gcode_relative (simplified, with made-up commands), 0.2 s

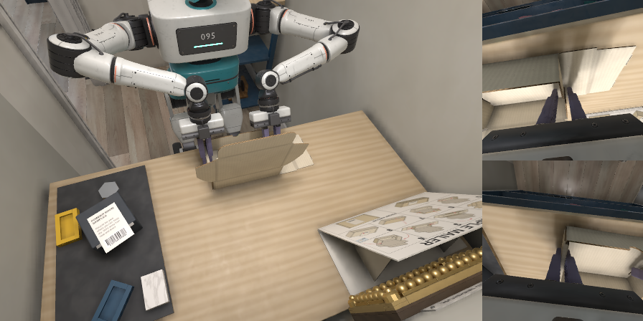R 483 -96 29, 34 -1 -94, 2 100 0, 9. L 519 130 27, 60 -1 -80, 2 100 0, 24. Base. Camera 938 -168 751, -50 21 -84, 31 95 6

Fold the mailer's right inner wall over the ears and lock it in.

T1 G91 G1 X0.0 Y0.0 Z0.0 A0.0 B0.0 C0.0 S6.7
T2 G91 G1 X0.1 Y-0.2 Z11.0
